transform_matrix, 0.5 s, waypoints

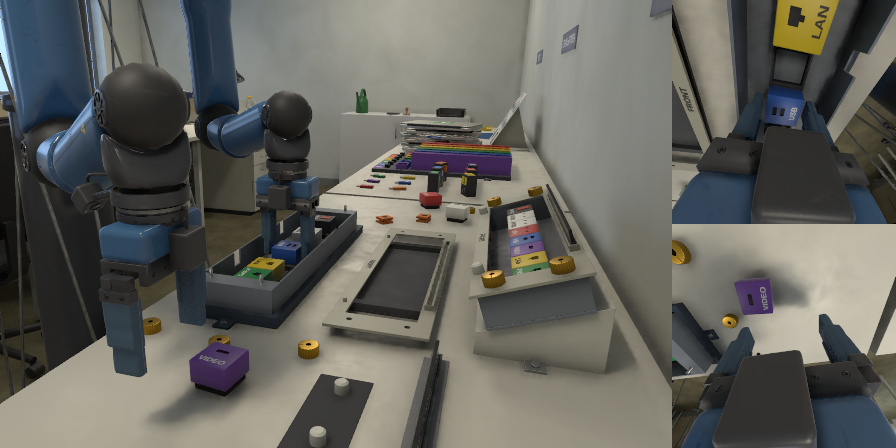R 371 -405 868, 0 1 -100, 0 -100 -1, 94. L 354 -26 839, -1 1 -100, -100 0 1, 57. Base. Camera 664 -804 1118, -27 92 -27, 96 28 2
right matrix: 1.000 0.000 0.003 0.371 0.000 -1.000 0.005 -0.405 0.003 -0.005 -1.000 0.868; gripper: 0.094
left matrix: -0.005 -1.000 -0.006 0.354 -1.000 0.005 0.006 -0.026 -0.006 0.006 -1.000 0.839; gripper: 0.057
base: 0.000 0.000 0.000

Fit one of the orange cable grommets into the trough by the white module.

right matrix: 0.999 -0.003 0.045 0.387 -0.011 -0.984 0.177 -0.303 0.044 -0.177 -0.983 0.884; gripper: 0.034
left matrix: 0.121 -0.993 -0.005 0.368 -0.993 -0.121 0.003 0.029 -0.004 0.004 -1.000 0.885; gripper: 0.048
